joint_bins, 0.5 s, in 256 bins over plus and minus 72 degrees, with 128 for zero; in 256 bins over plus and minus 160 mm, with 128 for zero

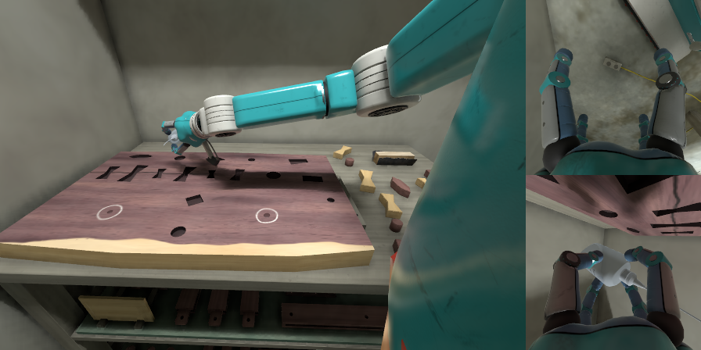R joints 36 52 -49 86 -3 -37 25, 651 -366 927, 92 -4 -39, 28 77 57, 38, tips 0 -28 123, 30 0 123, 0 23 123, -29 0 122. L joints -8 34 -66 56 -164 22 -38, 44 375 464, 0 0 -100, 0 -100 0, 126, tips 0 73 123, 73 0 123, 0 -73 123, -73 0 123. Torso joints 507. Base. Head -52 30. Camera 131 -71 1126, 53 -68 -50, -79 -61 0

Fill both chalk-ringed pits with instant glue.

119 132 142 131 142 122 144 46 128 128 128 128 128 128 128 128 128 128 128 128 128 128 128 128 128 128 128 255 128 128 128 128 128 128 128 128 128 128 128 128 128 128 128 128 128 128
